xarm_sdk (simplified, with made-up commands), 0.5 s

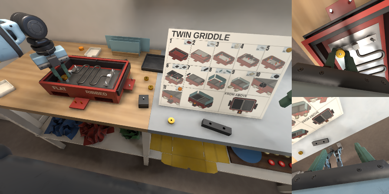R 426 -345 195, 0 0 -100, -25 -97 0, 80. L 547 459 76, -1 0 -100, 81 -59 -1, 25. Base. Head 10 50. Camera 199 13 429, 63 11 -77, 17 -98 0
right.set_servo_cartesian([426.0, -345.5, 194.8, -179.9, -0.3, -14.4])
right.set_gripper_position(620)
left.set_servo_cartesian([547.1, 458.7, 75.6, -179.5, 0.6, 53.6])
left.set_gripper_position(192)
base.move(0.0, 0.0, 0.0)
head.move(10.0, 50.2)

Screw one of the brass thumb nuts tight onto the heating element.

right.set_servo_cartesian([426.2, -345.5, 195.1, -179.9, -0.3, -14.4])
left.set_servo_cartesian([547.6, 458.8, 75.7, -179.9, 0.5, 36.4])
left.set_gripper_position(308)
base.move(0.0, 0.2, 0.0)
